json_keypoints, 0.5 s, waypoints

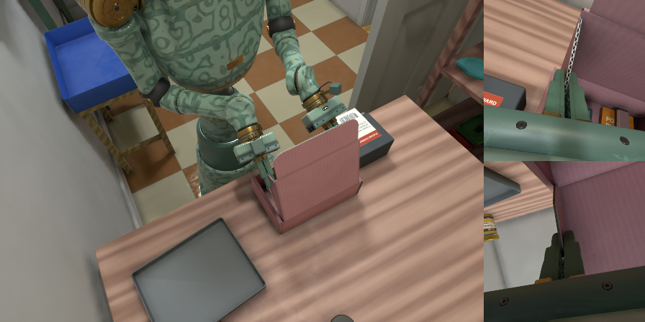R 470 -165 175, 85 -27 -45, 32 95 3, 3. L 518 59 176, 89 -9 -45, -9 -100 4, 3. Base. Camera 766 -428 930, -45 28 -85, 65 76 -9
{"right": {"points": [368.1, -132.4, 229.4, 466.3, -176.0, 174.8, 473.7, -154.5, 175.6]}, "left": {"points": [411.2, 70.0, 230.3, 516.8, 47.4, 176.7, 518.8, 70.1, 175.8]}, "base": [0.0, 0.0, 0.000]}

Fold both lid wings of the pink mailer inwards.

{"right": {"points": [329.7, -133.4, 163.4, 441.2, -174.7, 143.8, 447.3, -152.3, 144.8]}, "left": {"points": [376.3, 84.7, 162.9, 492.2, 56.1, 145.9, 495.4, 79.2, 145.0]}, "base": [0.1, 0.0, 0.000]}
